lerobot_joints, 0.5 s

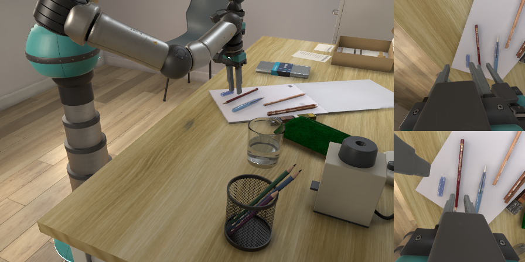R joints 59 11 -51 69 46 -95 11, 526 -36 52, 16 7 -98, 50 -87 2, 23. L joints 96 8 -110 44 111 -83 55, 538 61 124, -5 -2 -100, 37 -93 0, 48. Torso joints 273. Camera 114 -1044 504, 23 84 -50, 97 -26 1
{"right_j1.pos": 59.2, "right_j2.pos": 11.2, "right_j3.pos": -51.2, "right_j4.pos": 69.4, "right_j5.pos": 46.1, "right_j6.pos": -94.9, "right_j7.pos": 11.5, "right_grip.pos": 29, "left_j1.pos": 96.2, "left_j2.pos": 7.8, "left_j3.pos": -109.7, "left_j4.pos": 44.0, "left_j5.pos": 110.5, "left_j6.pos": -83.2, "left_j7.pos": 55.3, "left_grip.pos": 60, "t1.pos": 272.7}

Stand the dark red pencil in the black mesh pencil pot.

{"right_j1.pos": 57.0, "right_j2.pos": 10.3, "right_j3.pos": -52.1, "right_j4.pos": 67.2, "right_j5.pos": 44.4, "right_j6.pos": -91.4, "right_j7.pos": 11.2, "right_grip.pos": 29, "left_j1.pos": 96.2, "left_j2.pos": 7.8, "left_j3.pos": -109.7, "left_j4.pos": 43.9, "left_j5.pos": 110.5, "left_j6.pos": -83.2, "left_j7.pos": 55.4, "left_grip.pos": 60, "t1.pos": 272.7}
